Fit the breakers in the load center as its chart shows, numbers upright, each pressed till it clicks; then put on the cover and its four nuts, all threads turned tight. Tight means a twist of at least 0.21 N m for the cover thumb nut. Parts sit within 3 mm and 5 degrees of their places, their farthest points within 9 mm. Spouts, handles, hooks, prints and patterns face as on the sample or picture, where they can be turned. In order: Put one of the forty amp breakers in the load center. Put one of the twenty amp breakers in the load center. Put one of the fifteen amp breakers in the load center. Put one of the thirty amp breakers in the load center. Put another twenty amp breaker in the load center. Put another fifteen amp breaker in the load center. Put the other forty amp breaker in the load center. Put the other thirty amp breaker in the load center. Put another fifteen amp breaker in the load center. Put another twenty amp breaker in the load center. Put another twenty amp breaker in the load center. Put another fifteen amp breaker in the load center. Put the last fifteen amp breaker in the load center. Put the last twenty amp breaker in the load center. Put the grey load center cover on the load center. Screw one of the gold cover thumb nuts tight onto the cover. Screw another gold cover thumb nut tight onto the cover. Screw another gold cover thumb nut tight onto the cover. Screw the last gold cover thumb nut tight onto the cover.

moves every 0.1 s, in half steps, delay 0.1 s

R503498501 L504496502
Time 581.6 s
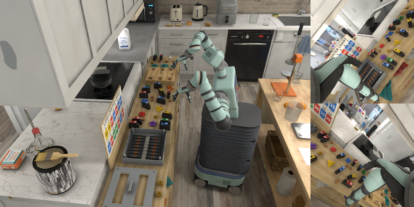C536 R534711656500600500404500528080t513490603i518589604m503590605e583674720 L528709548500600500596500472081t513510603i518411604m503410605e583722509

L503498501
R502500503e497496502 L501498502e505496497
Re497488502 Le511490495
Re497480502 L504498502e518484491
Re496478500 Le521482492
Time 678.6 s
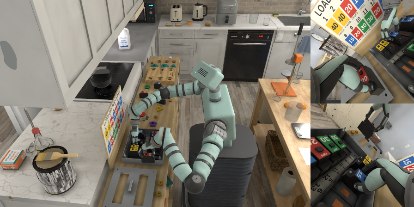C536 R454776530501600499488499401020t511523604i517555605m503555605e502734609 L475756482500600500600500491043t513488605i518433605m504433605e531728415

R502506503t503525490i500483493m501491496
R502512503t503526490
R504518502
R502526503
R502530503t504526490i498484495m500493498 L501496502
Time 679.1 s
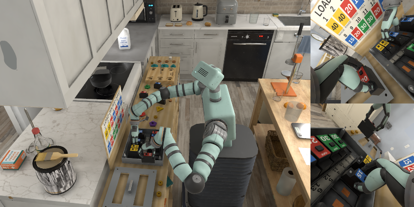C536 R454777530501600498487498401019t512523604i519554604m504555604e502735609 L475755482500600500600500491043t513488605i518433605m504433605e531728415

R504530502
R502530503
hold
hold
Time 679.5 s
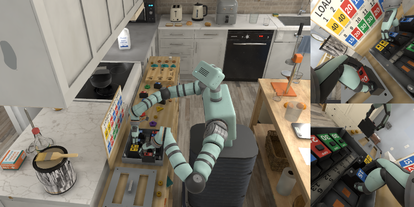C536 R454778530501600498487498401019t512523604i517554604m504555604e502735608 L475755482500600500600500491043t513488605i518433605m504433605e531729415

R502516503t503520494i500487496m500495499
R502504503t501507499i500496499m500498500 L498496504
R502502503t500499500i500501500m500500499 L491496520
R502496503t500499500m500501500 L481496541t502479496m500508498
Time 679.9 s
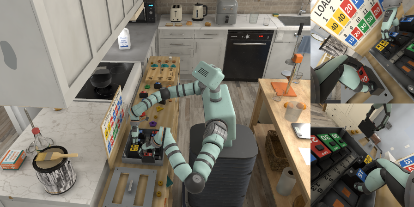C536 R454777530501600498488498401019t512523604i517554605m503555604e502735609 L475756482500600500600500491043t513488605i518433605m504433605e531729415

R503474505t500499500i500502500m500502500 L470494569
R503450508t500498500i500502500m500503500 L459494589498502501500
R505436530500508500500t500494500i500505500m500506500 L455494601499504503500e412528589
R508438561500518500500i500506500m500507500 L455496604e420526598
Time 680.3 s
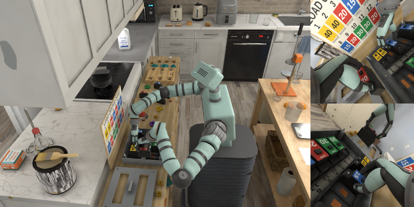C536 R453772531501600499488499401025t512520604i517558605m503558604e501732610 L467756496500600499600500490043t513488605i517433605m504433605e515732426

R509460593500528500500t501496500m500505501 L455496604499502503500e431518598
R507486616500534500500m500502501 L456498596498502501500e444514595
R508496625500536500500m500500501 L466502573
R509498627500538500500e552486597 L479506549501502502500
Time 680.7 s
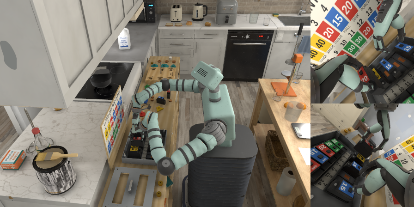C536 R454764550500600499468499405036t512515604i517563605m503564605e506727629 L456756518500600498599500489043t513488605i517433605m504433605e500735447

R507498623502538499500 L492504524
R508498622502536499500
R508498622502536499500
R507498623502538499500
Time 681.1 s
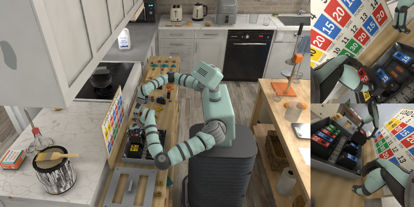C536 R455764578500600499442499418036t512515604i517564605m503564605e519723650 L453757524499600498599500488043t513488605i517433605m504433605e497737454

R507500623500538500500
R507500623500536500500
R507498623502536499500
R506496622502538499500
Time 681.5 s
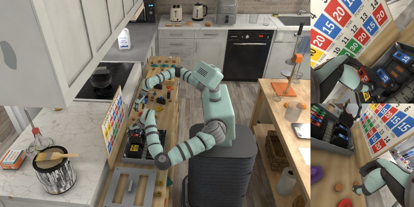C536 R456764606499600498421498438036t512515604i517564605m503564605e535720663 L453757524499600499599500488043t513488605i517433605m504433605e497737454

R507496621502538499500
R507498621502538499500
R506498622502536499500
R507498623502536499500
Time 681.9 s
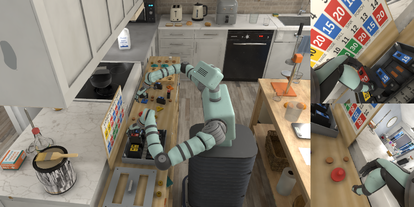C536 R457764630500600499408499460036t512515604i517564605m503564605e547715670 L453757524499600499599501488043t513488605i517433605m504433605e497737454

R507496621501538502500
R507498621503538501500e522486505
R508502618502536499500
R507506609502534499500
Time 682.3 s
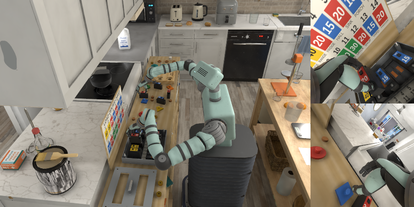C536 R458765662500600499400500492036t512515604i517564605m503564605e554712672 L453757525499600498599501488043t513488605i517433605m504433605e497737454

R505524575503524501500
R502536534503512501500
R502524511
hold
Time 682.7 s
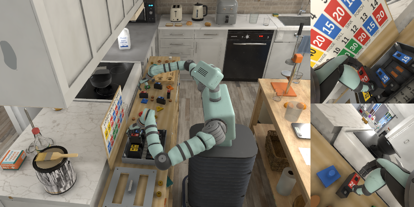C536 R459770679500600500400500510036t512515604i517564605m503564605e555714672 L453757525499600498599500488043t513488605i517433605m504433605e497737454

R502496496500500500500
R502496496 Lt500479496
hold
hold
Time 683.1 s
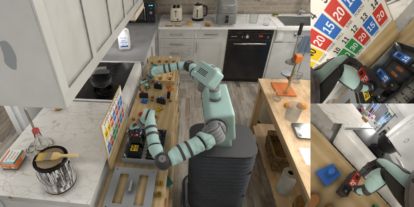C536 R459771680500600500401500510036t512515604i517564605m503564605e555714672 L453757524499600498599501488043t513488605i517433605m504433605e497737454

hold
R501496494 L502496496
R500496493 L501496494
hold
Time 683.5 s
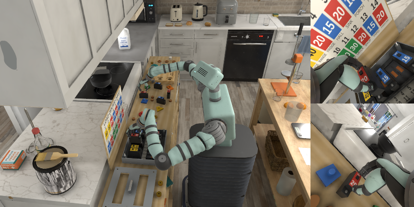C536 R459771679500600499401500510036t512515604i517564605m503564605e555714672 L453757524499600498599500488043t512488605i517434605m504433605e497737454

hold
hold
R502494499t500495500i500506500m500505500 L502512496
R499492498501500502500t500489500i500511500m500511500 L502528496
Rt500489500i500511500m500511500 L503540498
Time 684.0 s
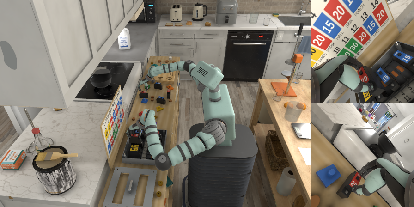C536 R459771679500600500401500510038t512514604i517565605m503565605e554714672 L453758524499600498599501488043t512488605i517434605m504433605e498738453

L502548499
L502544499
L503534498
L503520498
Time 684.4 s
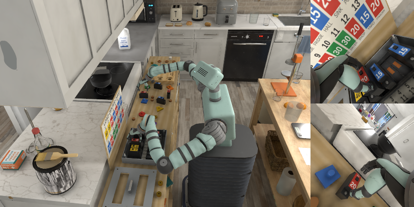C536 R458771679500600500401500510059t512504604i518575605m503575605e554714672 L453769524499600498599500488043t512488605i517434605m504433605e500744453

L502510499
hold
hold
hold
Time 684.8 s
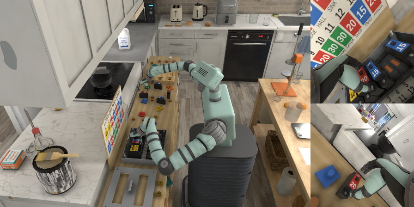C536 R458771679500600500401500510059t512503604i518575605m503575605e554714672 L453772524499600498599500488043t512488605i517434605m504433605e501746453

R503512498t500507500i500494500m500495500 L503498498
R502530499 L503502498
R502530499i500494500m500495500 L503506498
R503520498t500505500i500494500m500495500 L502510499
